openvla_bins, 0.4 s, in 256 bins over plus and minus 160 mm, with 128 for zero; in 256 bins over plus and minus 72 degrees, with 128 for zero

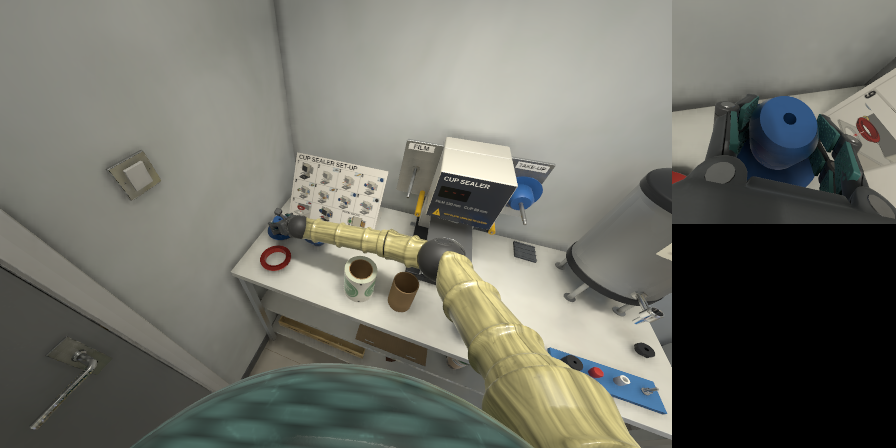R -244 -4 1096, -49 -6 87, 79 -45 41, 73. Base. Camera 842, 0 -70 -72

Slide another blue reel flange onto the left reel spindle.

150 109 93 136 149 102 144 128 128 128
